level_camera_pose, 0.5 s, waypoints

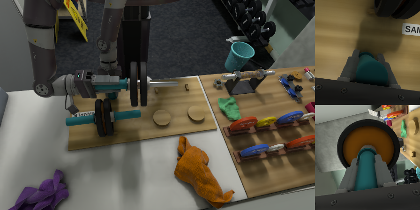R -88 494 390, 100 -5 6, 5 100 2, 31. L -139 699 500, 5 91 -42, -99 0 -11, 33. Base. Camera 744, 8 84 54, 99 -10 0
R478624347600495506505600502031 L465675375505591458401500489033 B500500500

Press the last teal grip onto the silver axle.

R478623348600493506507600502000 L466671375504591459401499489000
